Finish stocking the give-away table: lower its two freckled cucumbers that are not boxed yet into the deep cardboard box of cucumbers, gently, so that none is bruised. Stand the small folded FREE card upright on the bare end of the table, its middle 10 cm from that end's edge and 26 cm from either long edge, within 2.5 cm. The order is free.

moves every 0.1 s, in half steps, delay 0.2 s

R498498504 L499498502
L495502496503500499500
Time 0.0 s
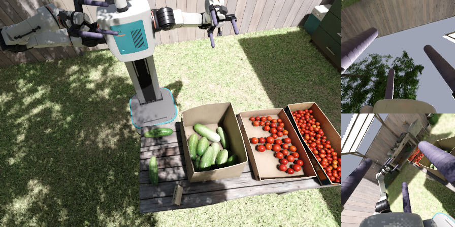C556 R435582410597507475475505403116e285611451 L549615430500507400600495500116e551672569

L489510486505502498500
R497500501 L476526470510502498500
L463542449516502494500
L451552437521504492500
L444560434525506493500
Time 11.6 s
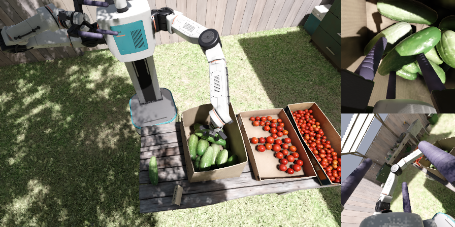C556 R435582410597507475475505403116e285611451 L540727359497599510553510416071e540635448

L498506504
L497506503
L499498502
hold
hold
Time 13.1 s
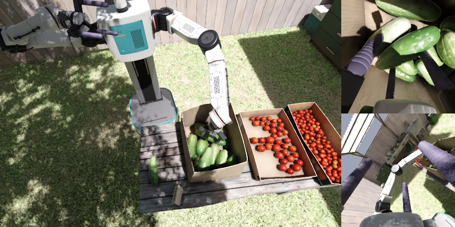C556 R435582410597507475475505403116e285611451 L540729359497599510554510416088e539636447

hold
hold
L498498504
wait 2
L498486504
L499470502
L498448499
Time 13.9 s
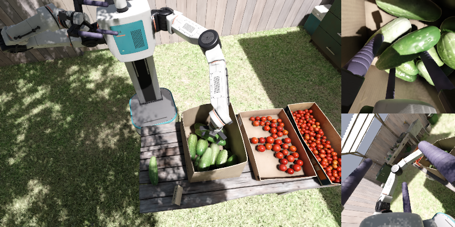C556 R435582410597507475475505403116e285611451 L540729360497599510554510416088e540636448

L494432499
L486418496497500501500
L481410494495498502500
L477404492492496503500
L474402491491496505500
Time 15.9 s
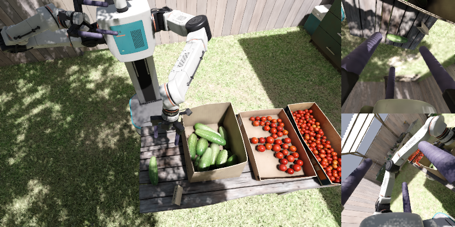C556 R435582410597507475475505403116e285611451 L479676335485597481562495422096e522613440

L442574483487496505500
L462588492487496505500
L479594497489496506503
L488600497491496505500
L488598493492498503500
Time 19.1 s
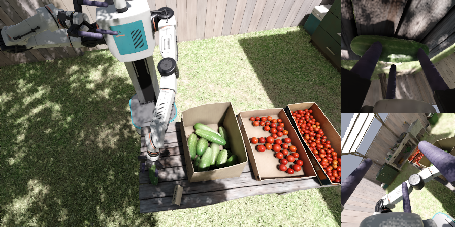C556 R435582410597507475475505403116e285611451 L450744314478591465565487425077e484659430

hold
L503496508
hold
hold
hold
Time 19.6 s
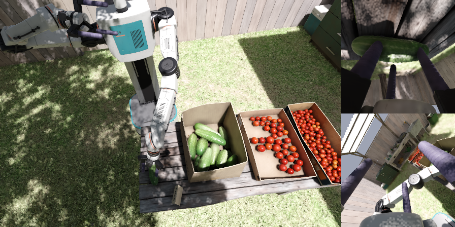C556 R435582410597507475475505403116e285611451 L451744315478591465565487425077e485659430

L499496506500500500485
hold
hold
hold
hold
hold
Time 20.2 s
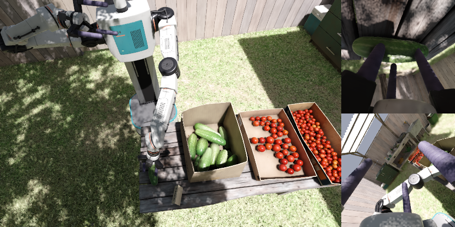C556 R435582410597507475475505403116e285611451 L450744315478591465565487425067e485659430

hold
L502496505500500500497
hold
hold
hold
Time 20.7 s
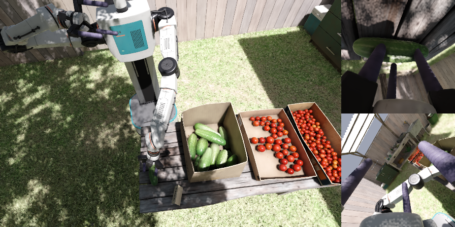C556 R435582410597507475475505403116e285611451 L451744315478591466565487425065e485659430

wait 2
L503484508
L504466511
L510440511
L516416514
L523400512499506497500
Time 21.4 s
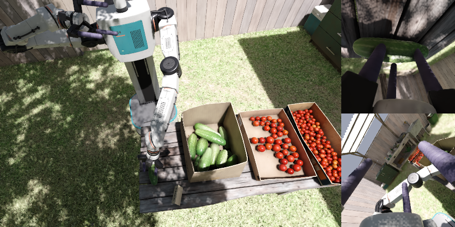C556 R435582410597507475475505403116e285611451 L451741315479591466565487425064e489656429

L529396513496512494500
L535396511495514491500
L540396509495516491500
L542396508495518491500
L544398509495518491500
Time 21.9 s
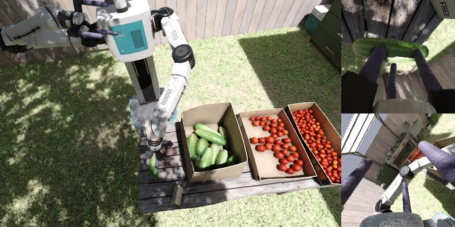C556 R435582410597507475475505403116e285611451 L457716318480591465559482421064e506640431

L544400509495516491500
L546402509495516491500
L552404510495518491500
L561408511495518491500
L569416513495518491500
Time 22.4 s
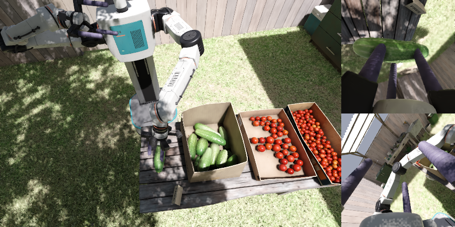C556 R435582410597507475475505403116e285611451 L469690319482591463543474414064e516624435

L578426517493520490500
L590444520494520489500
L598464521494518489500
L600488520495518491500
L602510521495518491500
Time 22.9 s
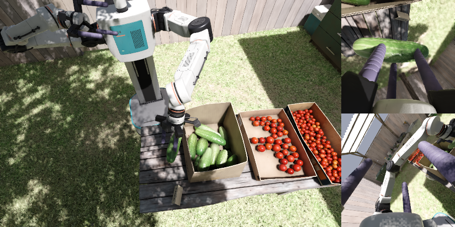C556 R435582410597507475475505403116e285611451 L489669323484591461524465409064e527614442

L597530523493516490500
L591542522493516490500
L584556524495518491500
L575566522495518491500
L565576520493516490500
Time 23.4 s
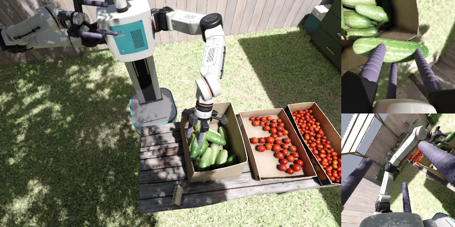C556 R435582410597507475475505403116e285611451 L516674328485590459505459409064e541618452

L560580518493516490500
L556582516495516491500
L553582513495514491500
L542580508496508494500
L530574502499504497500
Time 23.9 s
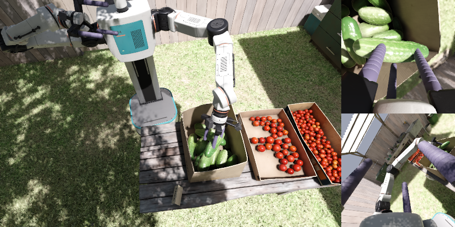C556 R435582410597507475475505403116e285611451 L535696332485589457486455412064e550629458

L516560498
L507546499
L502534501
L501524503
L498510504
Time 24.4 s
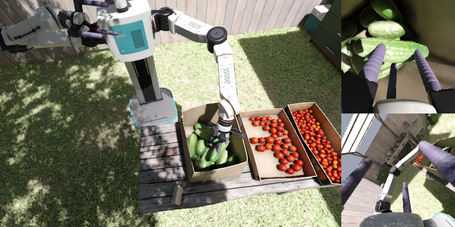C556 R435582410597507475475505403116e285611451 L542715332486589457481454413064e550639457

L498500504
hold
hold
L498496504498500499500
hold
L499498502
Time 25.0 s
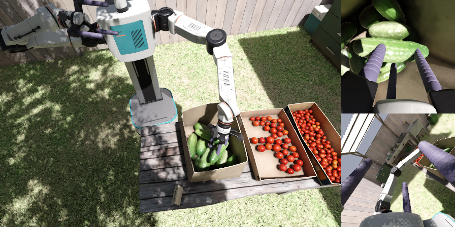C556 R435582410597507475475505403116e285611451 L542719332486589456481454413064e549641457

L499500502
L497504501
L497504501
L497504501
L497504501
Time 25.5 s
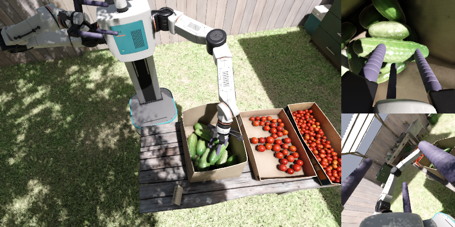C556 R435582410597507475475505403116e285611451 L542720332486589456481454413064e549641457

L497506503
L497504503
L498504504
L499504502
L499506502
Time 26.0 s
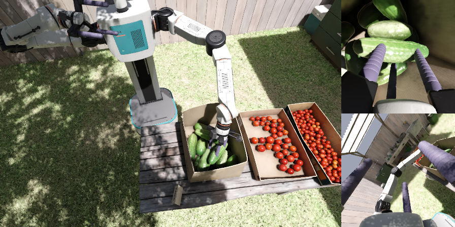C556 R435582410597507475475505403116e285611451 L542723332486589456481454413064e549643456

L499504502
L498502504
hold
hold
L501496503
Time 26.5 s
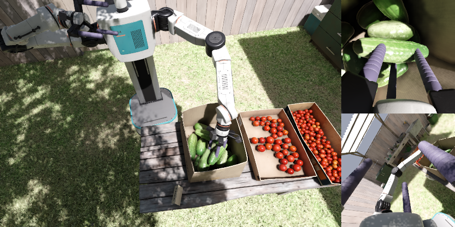C556 R435582410597507475475505403116e285611451 L542725332486589456481454413064e548644456

hold
L499498502500500500517
hold
hold
hold
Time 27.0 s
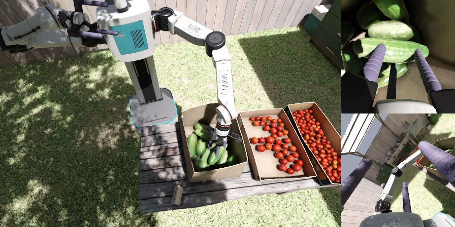C556 R435582410597507475475505403116e285611451 L542725332486589456481454413064e548644456

hold
hold
hold
hold
hold
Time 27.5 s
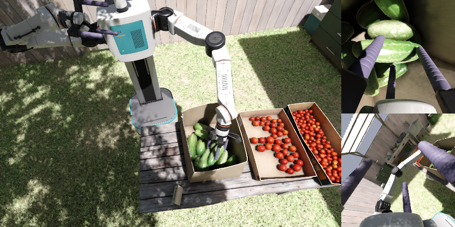C556 R435582410597507475475505403116e285611451 L542725332486589456481454413082e548644456

hold
L498498499
L496498498
hold
hold
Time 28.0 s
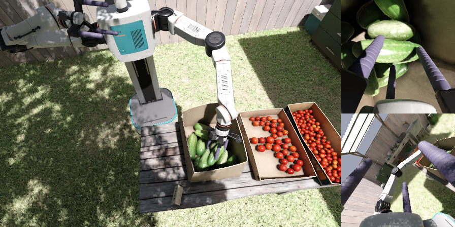C556 R435582410597507475475505403116e285611451 L542725332486589456481454413082e548644456

hold
R505506493502502501500 L502484505
R511516481502506501497 L501470512
R520530461505512502500 L498450519
R526542446507516503494 L495436526
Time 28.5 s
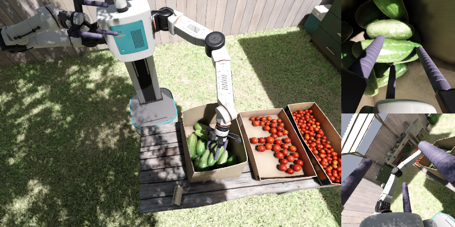C556 R436583409596508475474506403116e285611451 L541724332486589456481454413082e548643456

R527544444508516501500 L493434530
R523540449506516501500 L488444532501498498500
R520538450505516502500 L486446531500498496500
R521538448507514503500 L483444534500498496500
R521540446507516503500 L479444537500498496500
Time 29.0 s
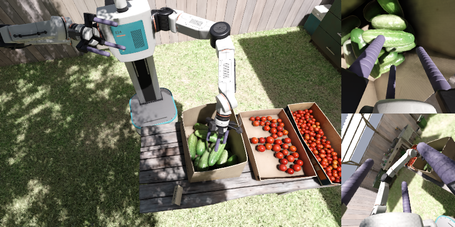C556 R442594395592511463462511408110e290602447 L540709338487589455481454413082e555634463

R523542447507516503495 L479442539500498496500
R527546440508518501500 L478434549500498496500
R531556429510522502492 L475424561501496494500
R533560420509524504500 L480420570501496494500
R533560420509522504497 L486422572501498494500
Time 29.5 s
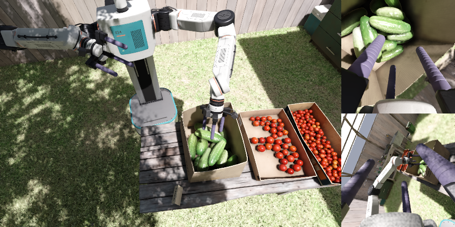C556 R449606379586517451449516416105e300600437 L535693349493589454481454414082e561624474

R533562420510522502500 L492424577501498494500
R533562420512524503497 L497428582501496494500
R533562420511524505500 L502430584501496494500
R532562422509524504500 L508432586501496492500
R532564422509524504500 L512434586501496492500
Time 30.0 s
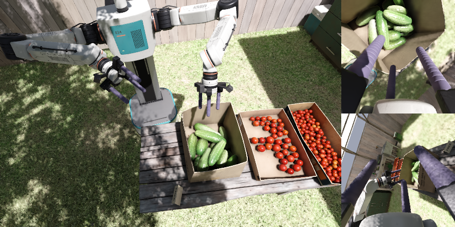C556 R459623356573525437432522430096e317601421 L532672369500588453481454413082e567616491

R531562420512524503495 L512436586501498494500
R531562420512524503500 L514436587501498494500
R532562422509522504497 L516436588501496494500
R529562423509522504500 L515436590502496495500
R527562423511524505497 L516438588503496493500
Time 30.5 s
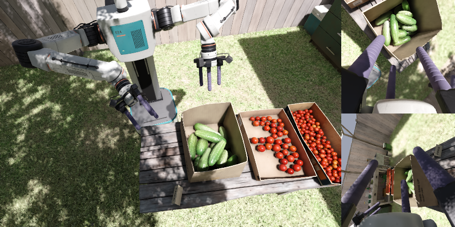C556 R469641334557535426418526449091e339604409 L535655392507587452480454413082e571616511

R530562421511524505500 L514440583501496492500
R529562423512522503500 L511446575501498494500
R527558429510520502500 L508460556502498496500
R524550436507520503497 L504474535
R516538453505516502500 L501486518
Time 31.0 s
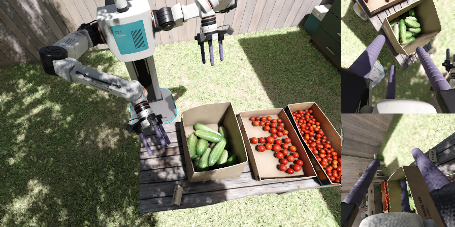C556 R478659312539545420408527471085e365612403 L540639415514586451481454413082e572622526

R508522471504510502500 L499492508501500498500
R500508485 L497494503501500498500
R497500497
R495498502500500500500 L497498503
hold
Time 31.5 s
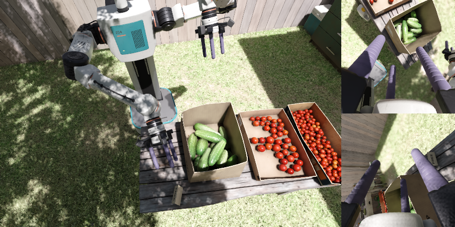C556 R483669300528550418405526483082e382620403 L541635420516586452481455413082e572622528

hold
hold
hold
R495494502 L496498500
hold
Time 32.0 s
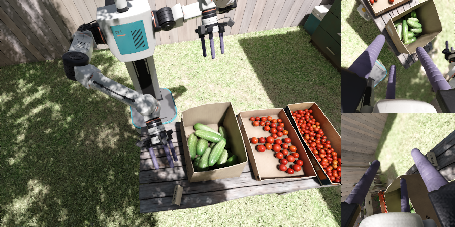C556 R483669300528550418405526483082e382620403 L541635420516587452481455413082e572622528

hold
R497498503
hold
L497498503
R497502503 L497502503e501508494
R497512503e508518501 L497512503e501516494
R497524501e508528501 L497522501e500524496
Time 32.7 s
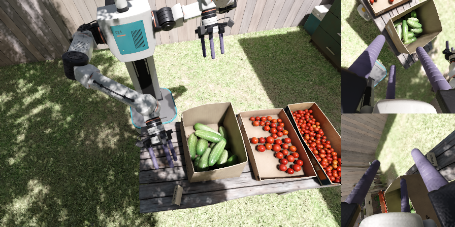C556 R483669300528550418405526483082e382620403 L540636419516587452481455413082e572622528

R497530501e508538501 L497528501e500530496
R497538503e506548501 L497538501e499540497
R497546503e507554499 L497546501e501546498
R497552501e507556499 L497552503e500548500
R497548501e507554499 L497550503e500546500
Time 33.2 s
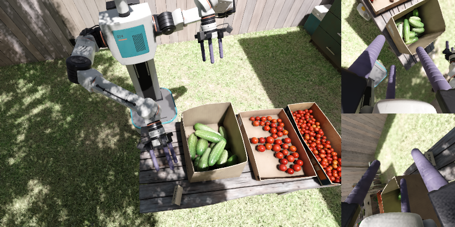C556 R483677300528550418405526483082e382627403 L540643419516587452481455413082e573631528

R498544504e507552499 L499544502e501544498
R497538503e506546501 L499538502e499538497
R497536503e506546501 L497536503e499538497
R497540503e506550501 L497540503e500542496
R497544501e508550501 L497544501e502544496
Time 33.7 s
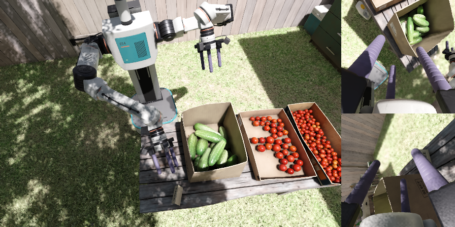C556 R483690300528550418405526483082e382640403 L541657420516587453481456413082e573643528

R497542501e508550501 L497542501e501542498
R499540502e506550501 L497540501e501542498
R497540503e506548501 L497540503e501542498
R497540503e506548501 L497540503e499542497
R497538501e506548501 L497538501e500542496
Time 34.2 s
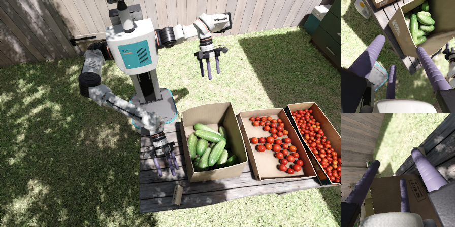C556 R483703300528550418405526483082e382652403 L540669419516587452481455413082e573656528

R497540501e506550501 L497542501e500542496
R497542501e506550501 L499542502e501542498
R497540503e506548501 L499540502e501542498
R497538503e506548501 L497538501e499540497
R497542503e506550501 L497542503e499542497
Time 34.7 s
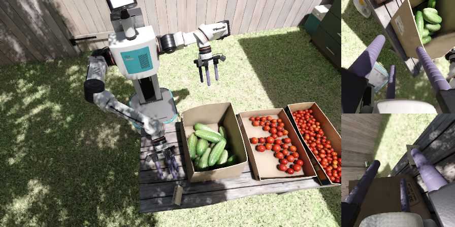C556 R483715300528550418405526483082e382665403 L540682420516587453481456413082e573668528

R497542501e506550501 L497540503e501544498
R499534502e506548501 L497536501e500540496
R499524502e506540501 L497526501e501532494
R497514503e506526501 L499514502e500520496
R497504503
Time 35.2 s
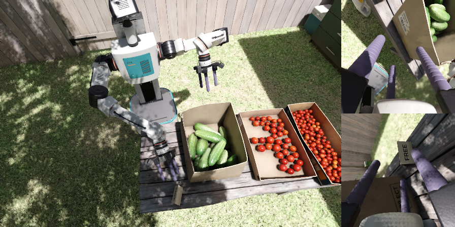C556 R483726300528550418405526483082e382677403 L540693420516587452481455413082e573680528

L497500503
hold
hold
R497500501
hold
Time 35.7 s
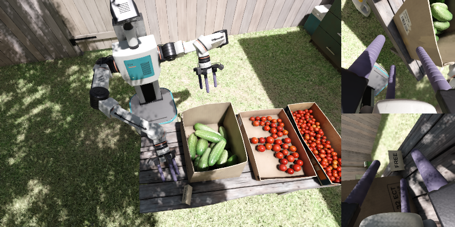C556 R483728300528550418405526483082e382679403 L540695420516587452481455413082e573683528

R500500500
R503504497498496499500
R512512492496488498495
R522520485493480495500
R528524482492476494492
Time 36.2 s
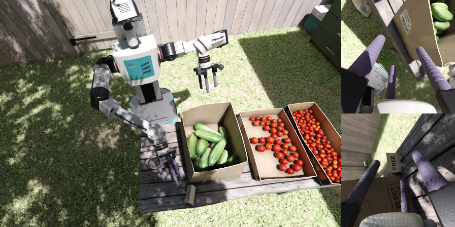C556 R483729299529550418405526482082e382680403 L540695420516587452481455413082e573683528

R526524481492474494500
R525520483493478495500
R518518484
R515516485498496499500
R512512488
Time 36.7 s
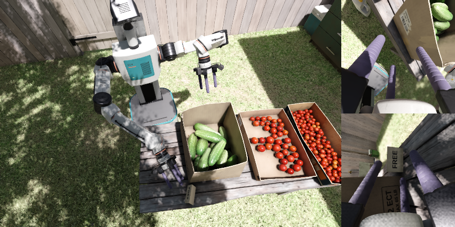C556 R491736294547543423412528462074e383690402 L540696420516587452481455413082e573683528

R507508490
hold
hold
hold
hold
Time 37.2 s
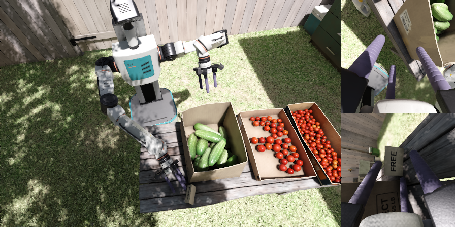C556 R494739290549543424413528460074e390695404 L540696420516587452481455413082e573683528

hold
R498498504
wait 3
R498498504498498499500
R502496501
R504496500498496499500
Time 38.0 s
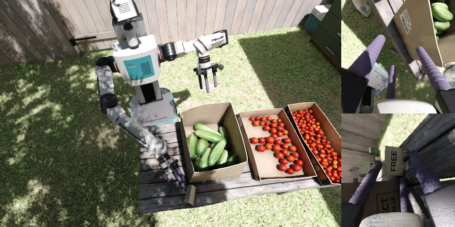C556 R494739291549543424413528460074e390695404 L540696420516587452481455413082e573683528

R506498501
R503498497498496499500
R505498498
R504498500499496497500
R505498502
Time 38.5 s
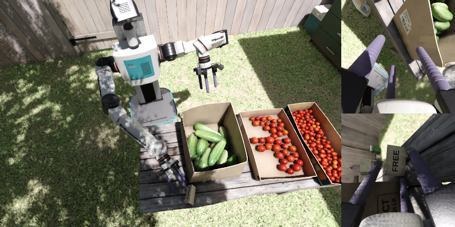C556 R496739289552541425415528456074e392697404 L540696420516587452481455413082e573683528

R502496501498498499500
R501496503
R497496501
R496498498
R495498496
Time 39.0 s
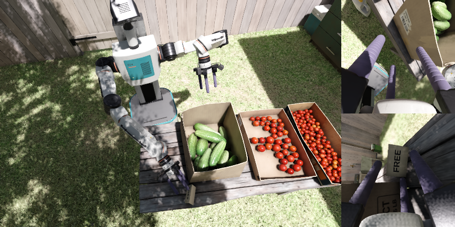C556 R498739289554540426416528454074e394698405 L540696420516587452481455413082e573683528

R497498497
R495498496
R495498496
R495498498
hold
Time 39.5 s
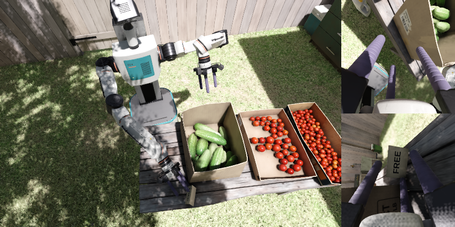C556 R497739287554540426416528454074e397700406 L540696420516587452481455413082e572683528

hold
hold
R496496505
hold
R496494505
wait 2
R496498505
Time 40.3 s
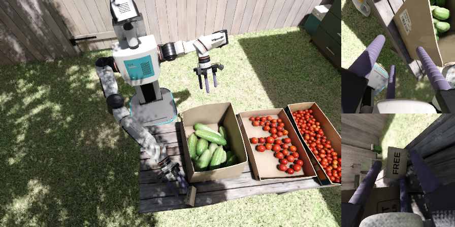C556 R497739286554540426416528454074e398700406 L540696420516587452481455413082e573683528

hold
R497498507498496499500
R499498513497490497500
R501498513495488496500 L497496501
R501498513495488496500
R505498513497490497500
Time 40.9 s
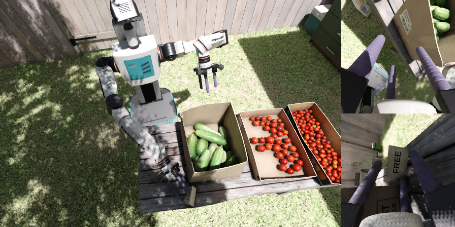C556 R498739287557539428418529451074e396701405 L540696420516587452481455413082e573683528

R505498504
R504498502
hold
R497496501498500499500
R493496495
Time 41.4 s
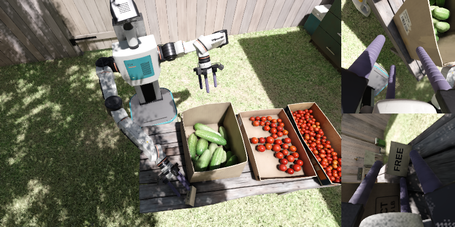C556 R499739287562536431422529445074e395703406 L540695420516587452481455413082e572683528

R493498495
R494500499
hold
hold
R497492507496500498500
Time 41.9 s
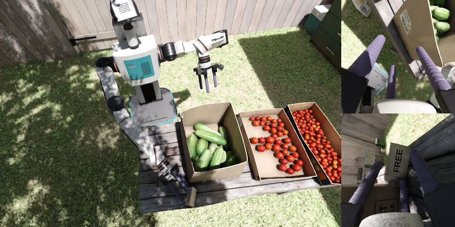C556 R499740286562536431422529445074e398705407 L540695420516587452481455413082e572683528

R500492511493498495500
R501496512
R501498507
R507494503
R506496501
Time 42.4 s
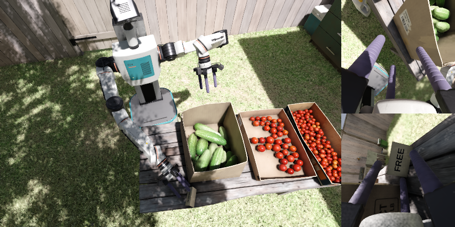C556 R500739286564533430423529443074e396705406 L540695420516587452481455413082e572683528

hold
hold
hold
hold
hold
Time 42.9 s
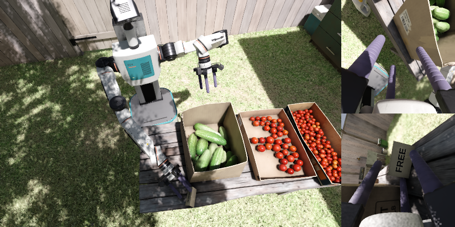C556 R501739286564533430423529443074e401707408 L540695420516587452481455413082e572683528

R497498507
hold
hold
R489498504
R483498499
R477496497
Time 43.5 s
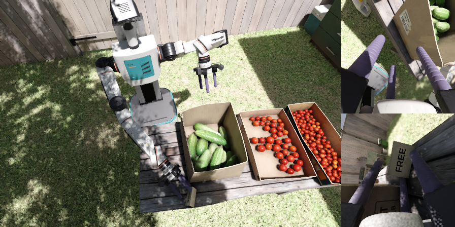C556 R501739286564533430423529443074e401707408 L540695420516587452481455413082e572683528

R478498499
R477496498
R478496499
R475496498
R476496496
